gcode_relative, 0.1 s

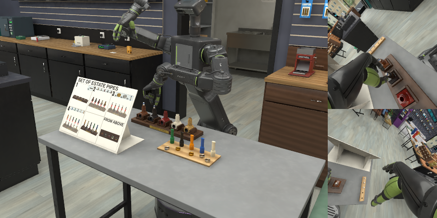R 408 -123 448, 0 0 -100, 100 0 0, 96, tips 15 -12 123, 21 106 124, 4 106 125, -13 107 122, -28 104 102. L 371 101 126, 0 3 -100, -17 98 3, 8, tips 15 -31 125, 16 -63 125, 6 -43 74, -10 -40 66, -21 -39 59. Base. Camera 1185 1418 642, -52 -78 -34, -83 55 1

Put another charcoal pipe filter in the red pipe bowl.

T2 G91 G1 X2.9 Y-7.4 Z12.7 A-0.5 B0.3 C-0.5 S9.0
